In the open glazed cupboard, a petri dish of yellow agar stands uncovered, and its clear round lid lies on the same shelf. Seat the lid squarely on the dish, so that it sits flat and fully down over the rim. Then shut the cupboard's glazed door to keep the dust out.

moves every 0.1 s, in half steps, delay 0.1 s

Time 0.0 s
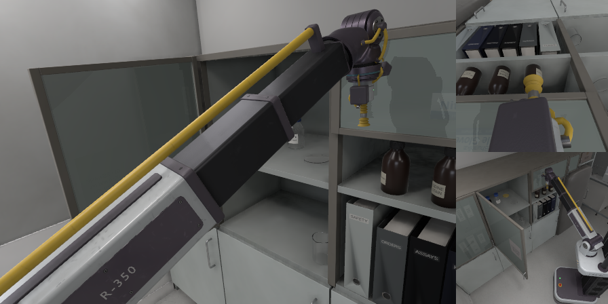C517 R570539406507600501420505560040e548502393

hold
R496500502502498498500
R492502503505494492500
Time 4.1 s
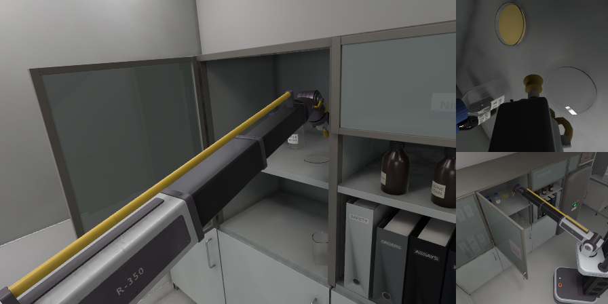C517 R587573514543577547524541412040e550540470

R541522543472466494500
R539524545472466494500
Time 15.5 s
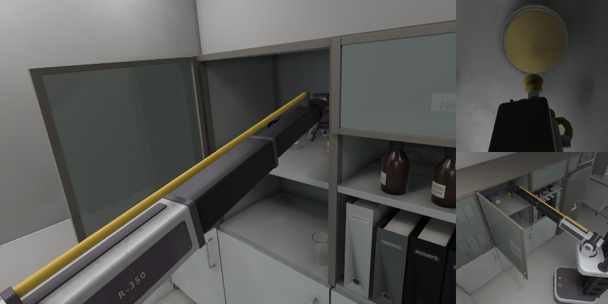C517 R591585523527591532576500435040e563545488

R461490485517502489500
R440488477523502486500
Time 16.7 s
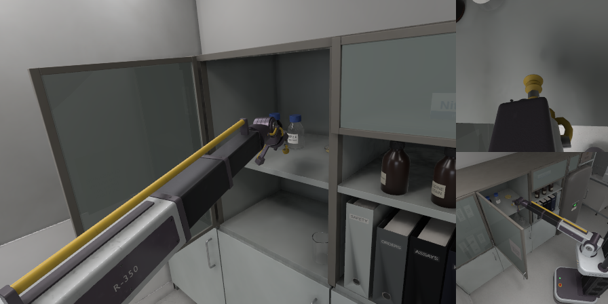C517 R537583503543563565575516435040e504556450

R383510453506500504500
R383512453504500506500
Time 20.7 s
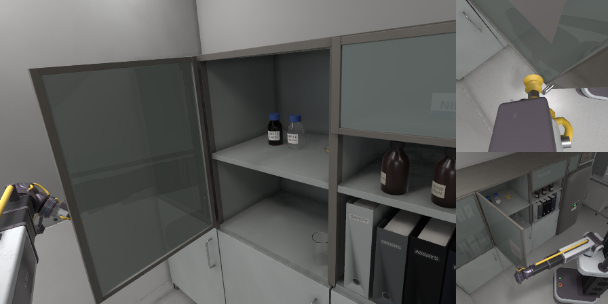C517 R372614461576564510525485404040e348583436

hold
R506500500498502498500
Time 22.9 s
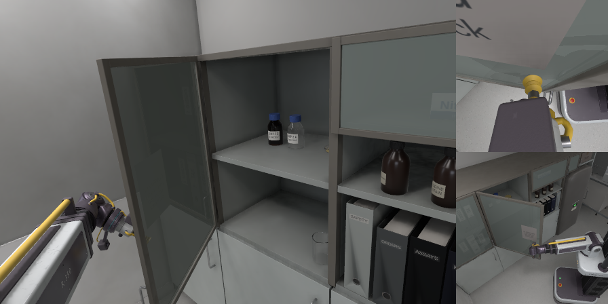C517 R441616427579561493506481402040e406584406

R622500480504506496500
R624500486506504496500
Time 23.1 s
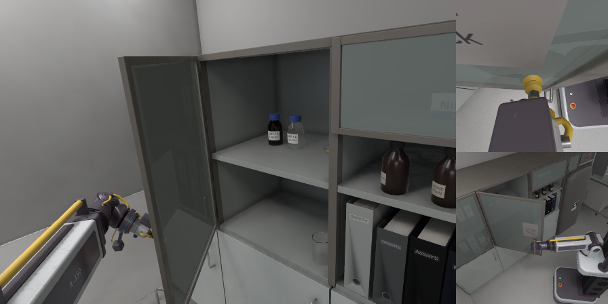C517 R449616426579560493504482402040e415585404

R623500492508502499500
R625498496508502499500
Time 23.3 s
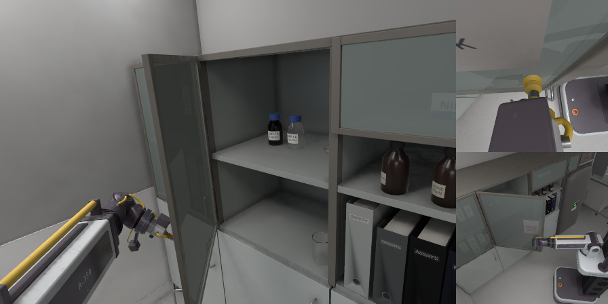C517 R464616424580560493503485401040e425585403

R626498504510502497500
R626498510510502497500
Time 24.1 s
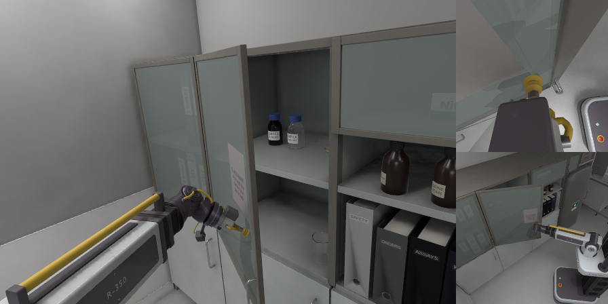C517 R511615432581559501502499400040e463585408

R615498547512498501500
R608498551512498501500
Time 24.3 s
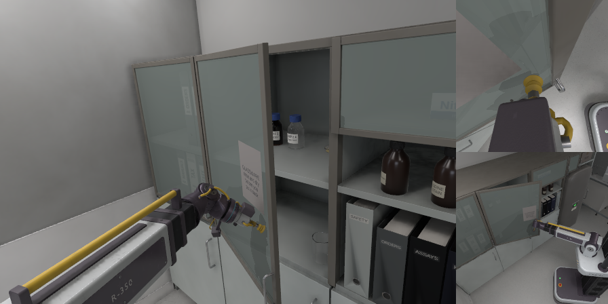C517 R522615436580560504503504400040e473585411

R602498552510498501500
R592500553508498501500
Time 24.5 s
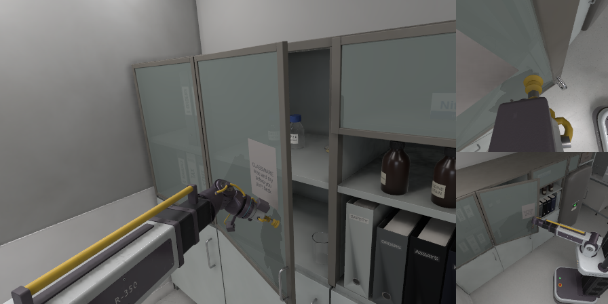C517 R530615440580560506503506400040e482585416

R580498551506500500500
R570498548506500500500
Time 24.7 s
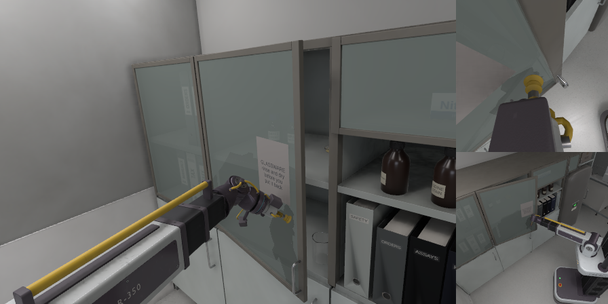C517 R540615446580560508504509400040e489585420

R559498543
R551500538
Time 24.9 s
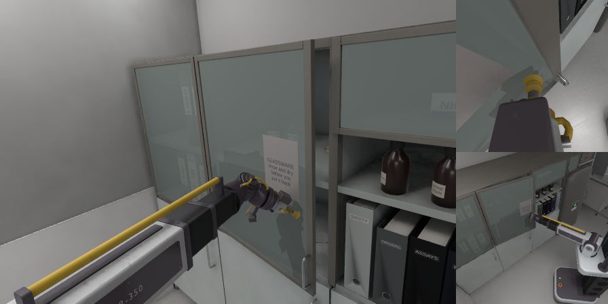C517 R545615449579560509503511401040e495585424

R542500531502500500500
R534498527
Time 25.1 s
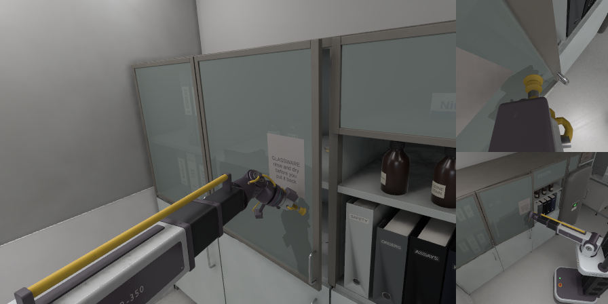C517 R550615454579560509503511401040e499585428

R526498522
R520498520
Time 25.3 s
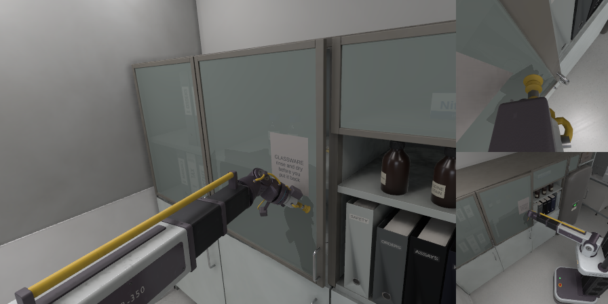C517 R553615455579560510503512401040e501584430

R517500515
R515500513
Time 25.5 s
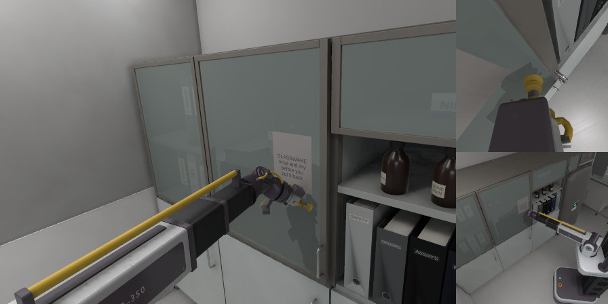C517 R555615457579560510503512401040e503584432

R509500509
R506500504
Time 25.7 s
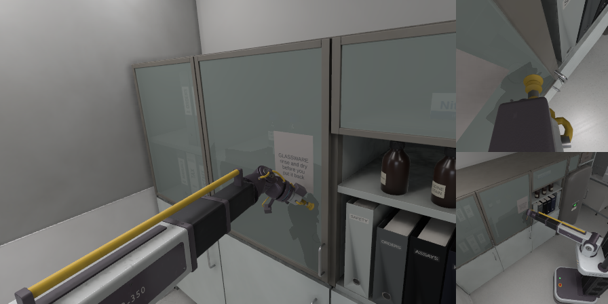C517 R556615458579560510503512401040e504585433

hold
hold
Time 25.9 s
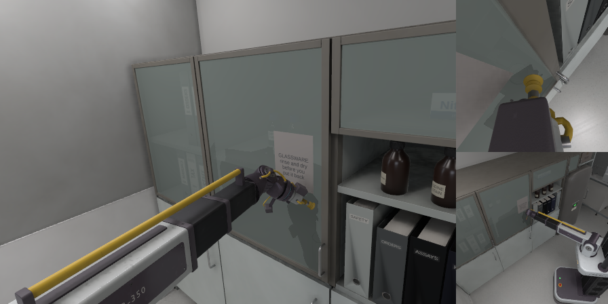C517 R556615459579560510503512401040e504584433

R489498493
R477496484
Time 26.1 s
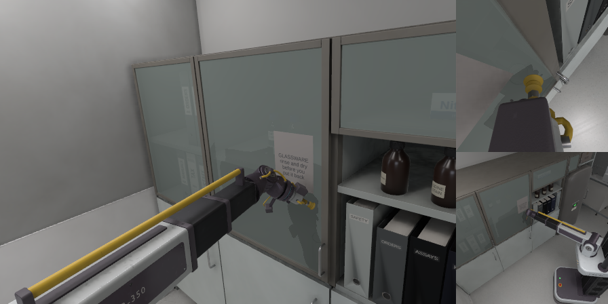C517 R556615458579560510503512401040e504584433

R456490468
R441488457
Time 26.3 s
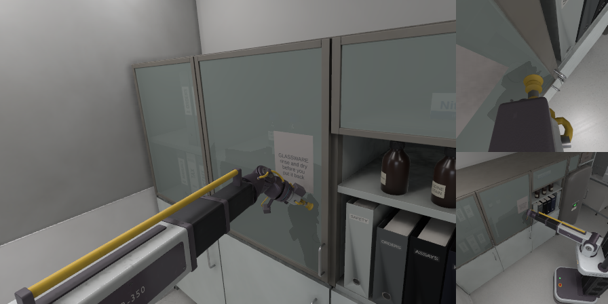C517 R551614455579560510503512401040e501584430

R430486450
R432486450
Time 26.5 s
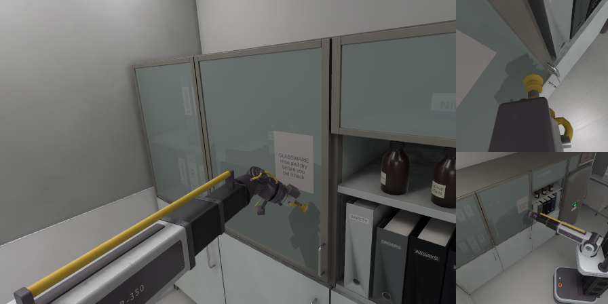C517 R546613451579560510504512401040e494583425

R447488460
R464492473
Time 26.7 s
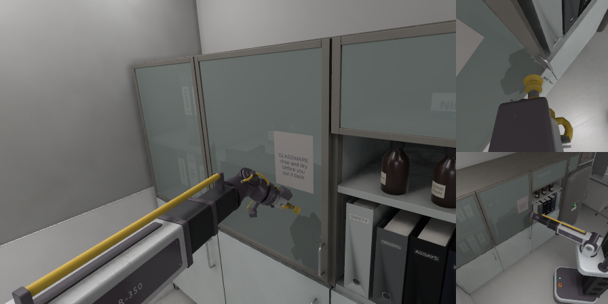C517 R540611447579560510503512401040e489582420

R481498486
R492500495
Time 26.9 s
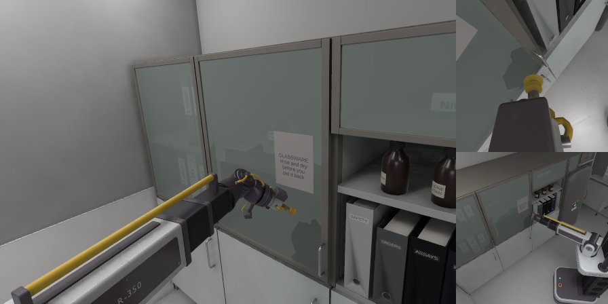C517 R537611445579560510503512401040e487581419

hold
hold
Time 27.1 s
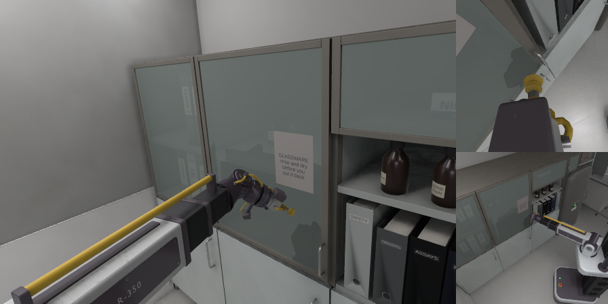C517 R537611445579560510503512401040e487581419

hold
hold
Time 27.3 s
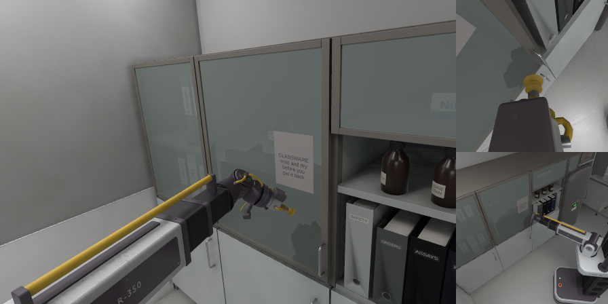C517 R537611445579560510503512401040e487581419

hold
hold
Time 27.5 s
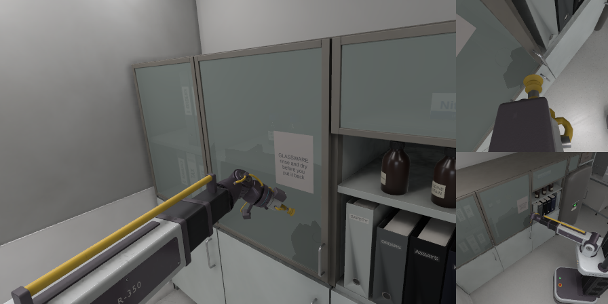C517 R538611445579560510503512401040e487581419

hold
hold
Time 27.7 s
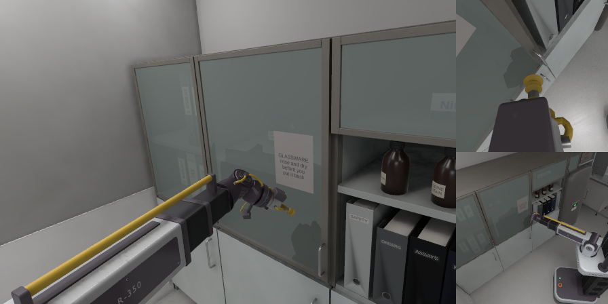C517 R538611445579560510503512401040e487581419

done
